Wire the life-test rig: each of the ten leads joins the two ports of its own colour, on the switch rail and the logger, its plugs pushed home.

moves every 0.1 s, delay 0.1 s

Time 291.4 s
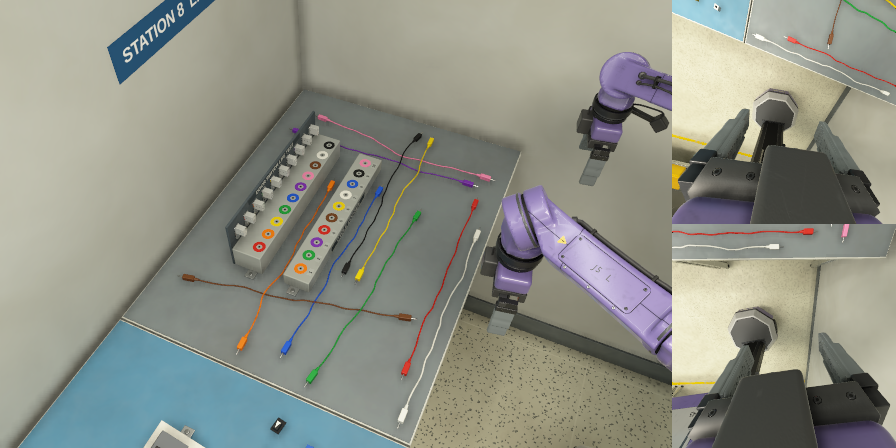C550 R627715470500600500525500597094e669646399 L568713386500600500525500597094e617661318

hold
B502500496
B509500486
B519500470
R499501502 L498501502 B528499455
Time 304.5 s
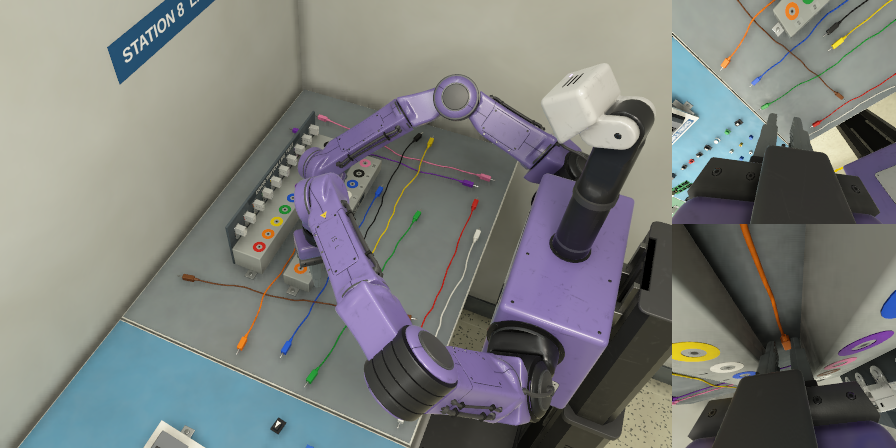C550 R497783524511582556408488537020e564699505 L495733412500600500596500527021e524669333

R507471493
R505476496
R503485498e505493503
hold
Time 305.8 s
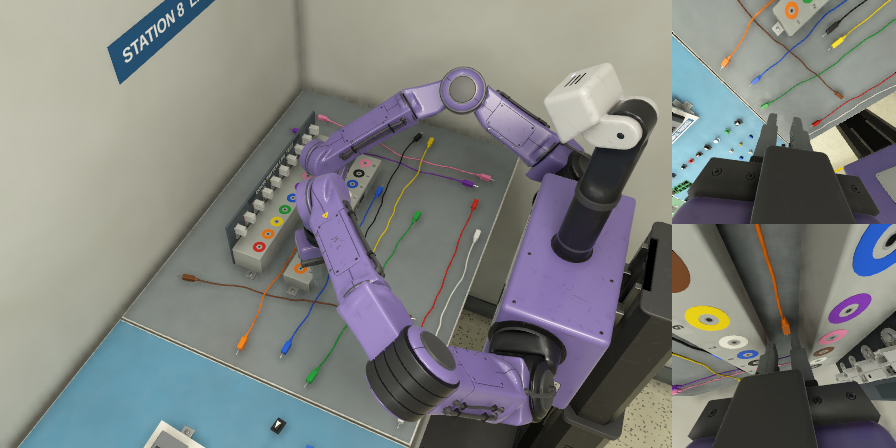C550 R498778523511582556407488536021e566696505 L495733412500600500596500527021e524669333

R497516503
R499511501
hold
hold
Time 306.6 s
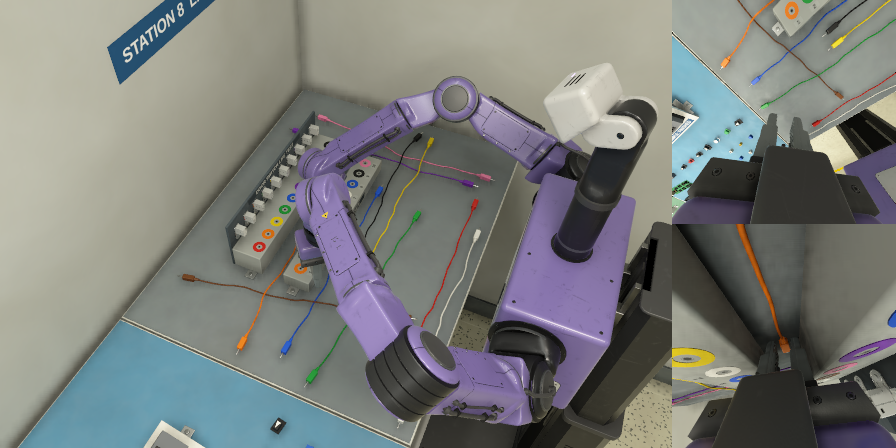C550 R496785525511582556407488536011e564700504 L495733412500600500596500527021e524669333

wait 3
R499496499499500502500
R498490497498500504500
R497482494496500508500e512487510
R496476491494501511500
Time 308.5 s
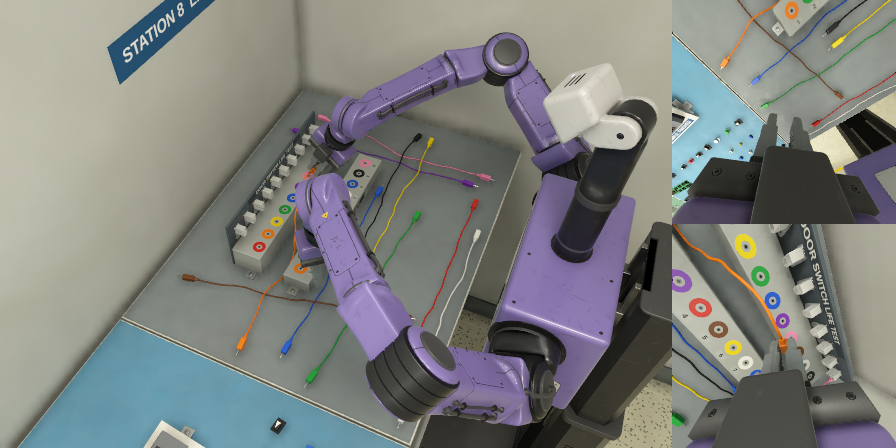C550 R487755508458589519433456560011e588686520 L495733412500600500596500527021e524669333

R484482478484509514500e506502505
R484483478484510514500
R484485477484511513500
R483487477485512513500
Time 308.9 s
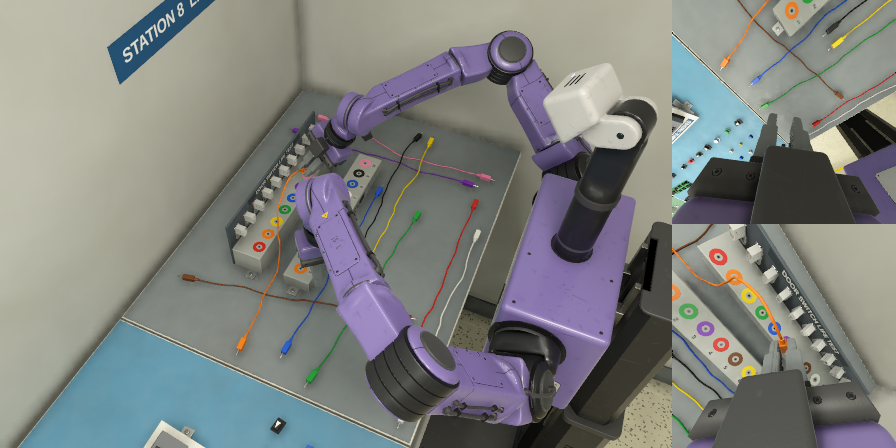C550 R481749501445583508448459575011e590686521 L495733412500600500596500527021e524669333

R482489476486513512500
R482491476486515511500
R482494476486516510500e489493488
R482496477487517510500
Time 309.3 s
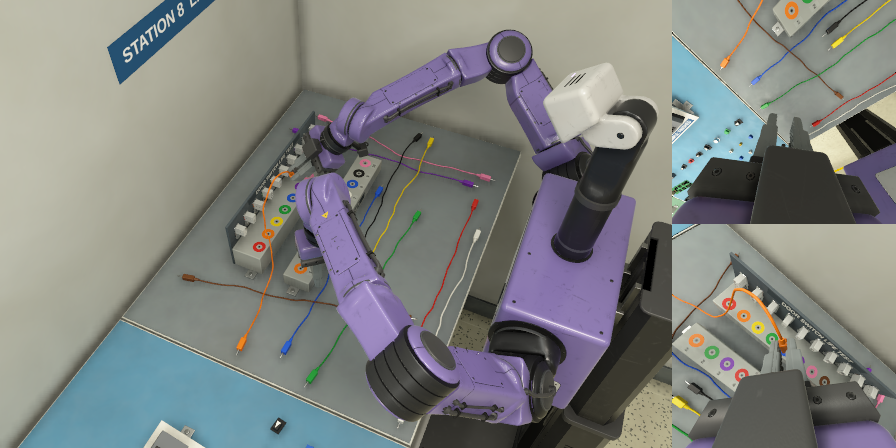C550 R475745492434575504470469590011e587683518 L495733412500600500596500527021e524669333

R483498477488517510500
R483499477489518509500
R484502477489519509500
R484504478490519509500e479495475
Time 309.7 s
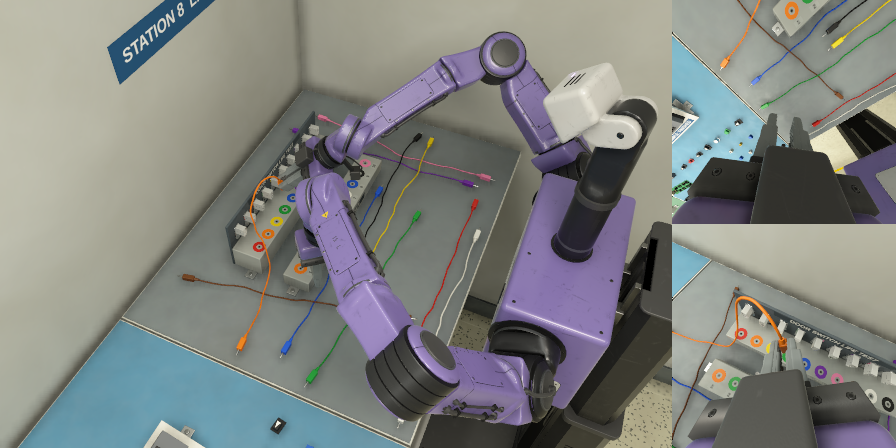C550 R469745485428569508489478597011e583680513 L495733412500600500596500527021e524669333

R485507479491520509500e477499475
R485510480491520509500
R486513481492521509500
R488517483493521509500
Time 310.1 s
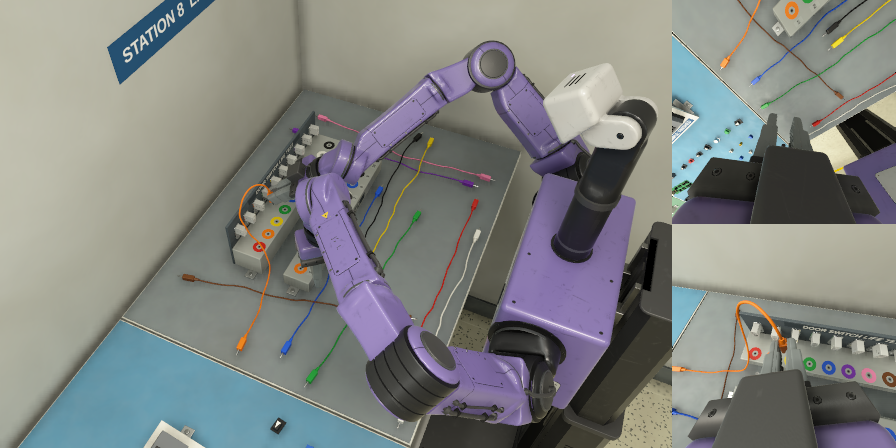C550 R464747478424563518514489598011e576679504 L495733412500600500596500527021e524669333

R491519486494519508500
R494519489495517507500
R497517493496513505500
R498513496498509504500
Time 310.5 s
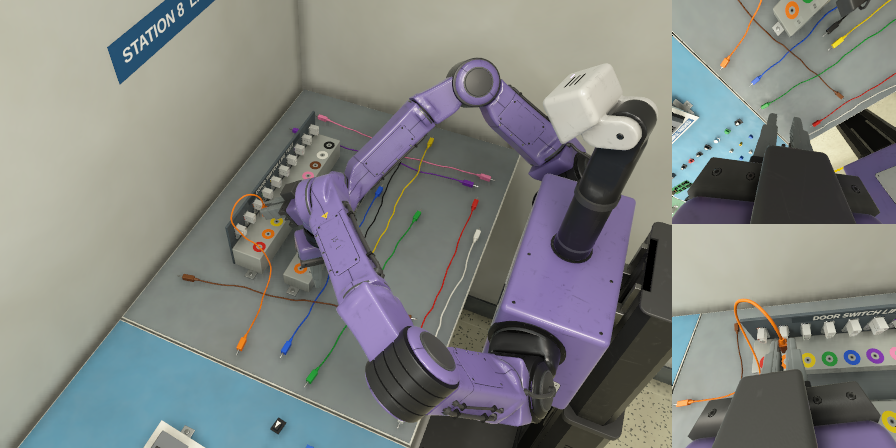C550 R461754473424558531536498593011e567682494 L495733412500600500596500527021e524669333

R500508499
R500504500
hold
hold
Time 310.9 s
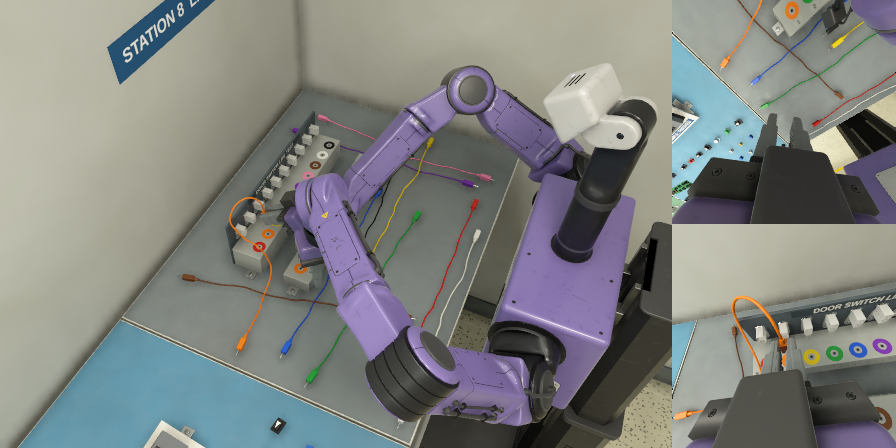C550 R461757472425556534542500591011e564684491 L495733412500600500596500527021e524669333

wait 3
R500505501
R500511501500501500500
R500518501
R500521500e493512501
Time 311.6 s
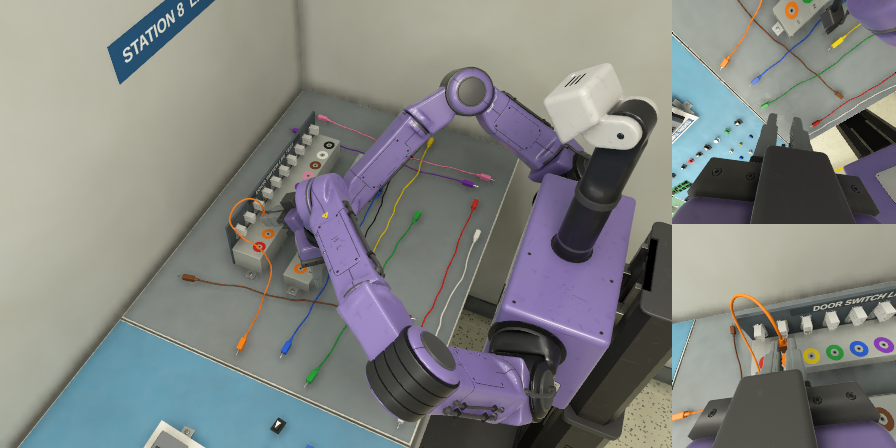C550 R461760473425556535542500591011e563685490 L495733412500600500596500527021e524669333

R500519500
R501516500
R501510500
R501507500
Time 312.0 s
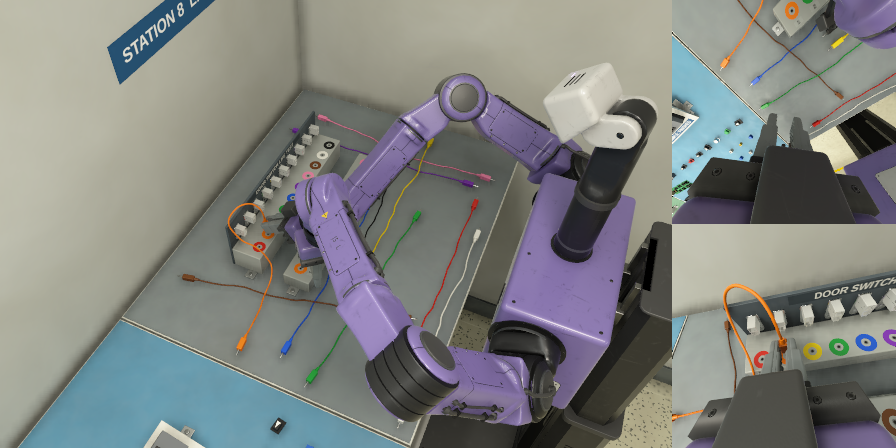C550 R460765473425556535542500591011e562688491 L495733412500600500596500527021e524669333

hold
hold
hold
R500503500
R500500500
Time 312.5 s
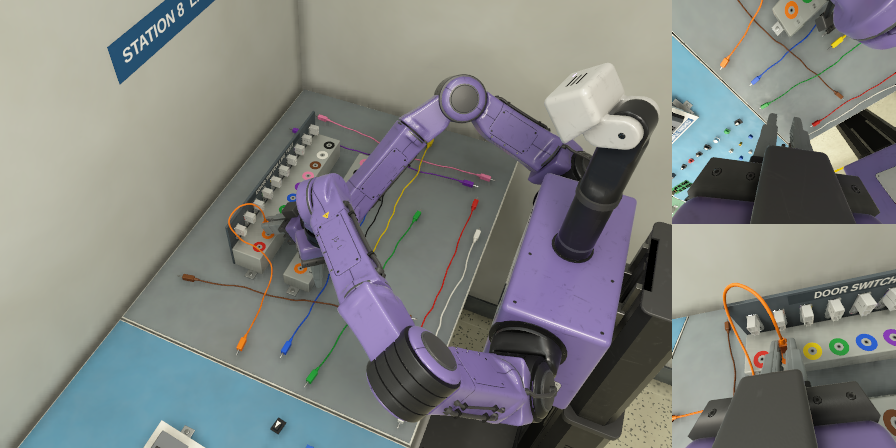C550 R461765473424555535542500591011e561688490 L496732412500600500596500527021e524669333

R500498500
R500496500
hold
hold
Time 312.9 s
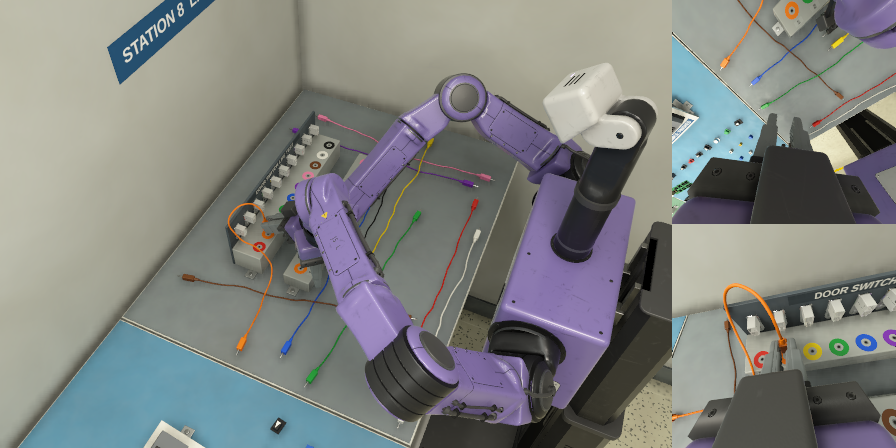C550 R460764473425556535542500591011e562688491 L495733412500600500596500527021e524669333

R501499500
hold
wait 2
R501500499500499500500
R501503499
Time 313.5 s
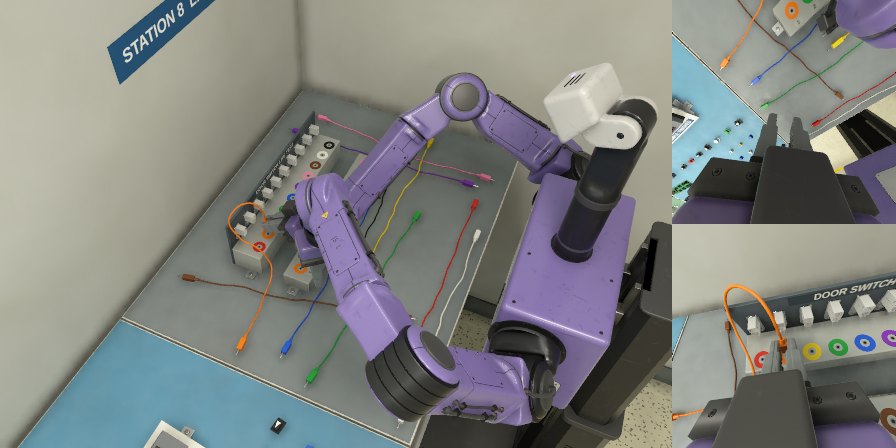C550 R461764473425556535542500591011e562687491 L495733412500600500596500527021e524669333

R501506499
R501508500
R500506500
R500506500500500500500
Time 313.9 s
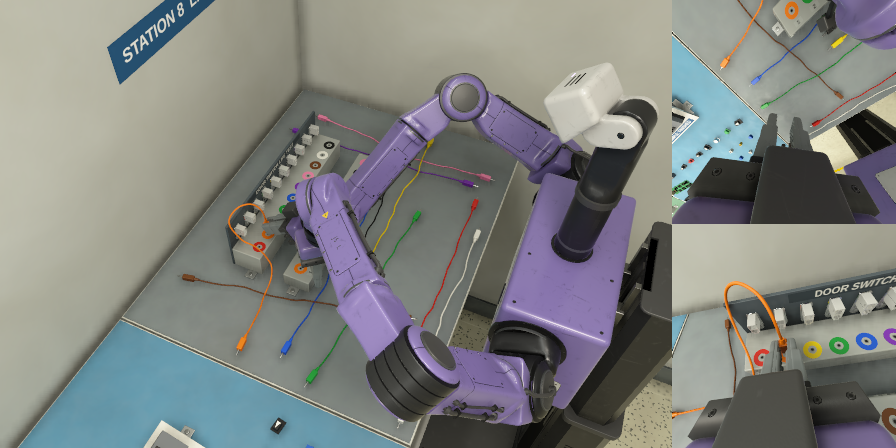C550 R461765472424556534541500591011e562688491 L495732412500600500596500527021e524669333

hold
hold
hold
R500508500
R500513500
